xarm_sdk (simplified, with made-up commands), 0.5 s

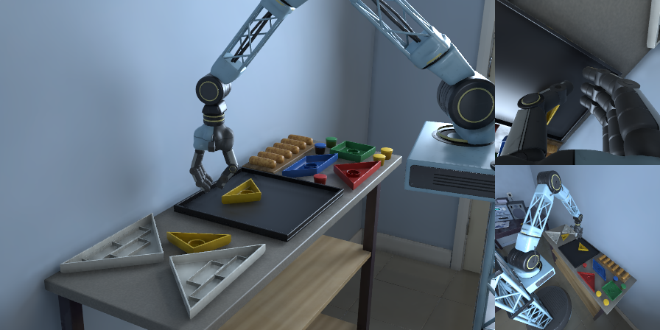R 720 151 101, 2 -1 -100, 95 30 1, 13, tips 0 -19 175, 30 17 178, 0 17 178, -30 17 178. Camera -6 1749 805, 34 -87 -35, -93 -36 0
arm.set_servo_cartesian([720.0, 150.9, 100.7, 179.2, 0.7, 107.3])
arm.set_gripper_position(71)
arm.move_thumb(0.0, -19.4, 175.4)
arm.move_index(30.3, 17.2, 178.0)
arm.move_middle(0.0, 16.6, 177.8)
arm.move_ring(-30.3, 16.6, 177.7)

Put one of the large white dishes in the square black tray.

arm.set_servo_cartesian([746.8, 298.0, 107.1, 184.8, 0.2, 150.4])
arm.set_gripper_position(73)
arm.move_thumb(0.0, -19.5, 175.4)
arm.move_index(30.3, 17.3, 177.9)
arm.move_middle(0.0, 17.4, 177.9)
arm.move_ring(-30.3, 16.7, 177.6)
